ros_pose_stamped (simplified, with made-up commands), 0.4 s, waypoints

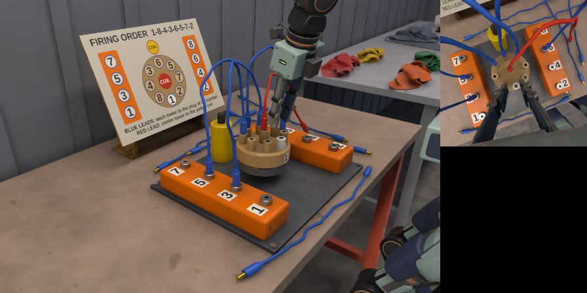R 377 312 993, 26 -11 -96, -11 -99 9, 32. Base. Camera -32 1007 1311, 58 -68 -45, -76 -65 0
pose: {position: {x: 0.3771, y: 0.3118, z: 0.9927}, orientation: {x: 0.989, y: -0.048, z: 0.132, w: 0.050}}
gripper: {position: 0.0320}
base: {forward: 0.0000, left: 0.0000, turn_left: 0.000}

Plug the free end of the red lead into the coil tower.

pose: {position: {x: 0.3880, y: 0.1717, z: 1.0010}, orientation: {x: 0.983, y: 0.177, z: 0.044, w: 0.031}}
base: {forward: -0.0001, left: 0.0002, turn_left: 0.000}
